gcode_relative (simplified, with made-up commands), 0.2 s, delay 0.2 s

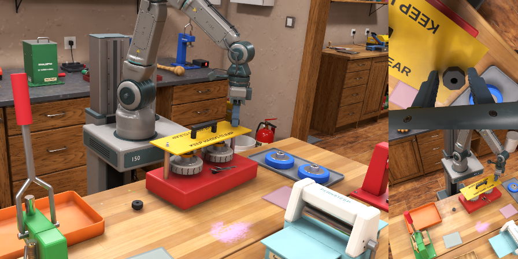R 416 159 182, 1 0 -100, -73 68 0, 41. Base. Camera 1319 -788 599, -72 61 -33, 63 77 7

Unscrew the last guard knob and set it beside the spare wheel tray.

G91 G1 X0.3 Y0.0 Z-0.2 A0.0 B0.0 C0.5 S0.6
